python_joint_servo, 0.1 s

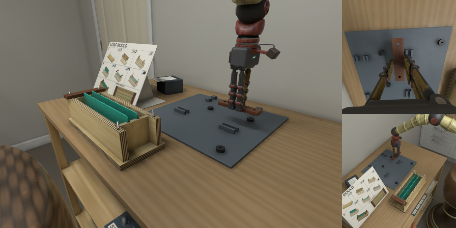R joints -7 41 26 62 0 51 -85, 752 95 97, 1 0 -100, -100 -4 -1, 32. Torso joints 309. Base. Camera 183 -218 325, 59 70 -40, 76 -65 -1
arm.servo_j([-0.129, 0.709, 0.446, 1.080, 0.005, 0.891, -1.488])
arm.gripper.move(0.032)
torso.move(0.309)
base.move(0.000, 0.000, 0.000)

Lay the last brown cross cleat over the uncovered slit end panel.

arm.servo_j([-0.149, 0.572, 0.502, 1.217, 0.000, 0.837, -1.668])
arm.gripper.move(0.000)
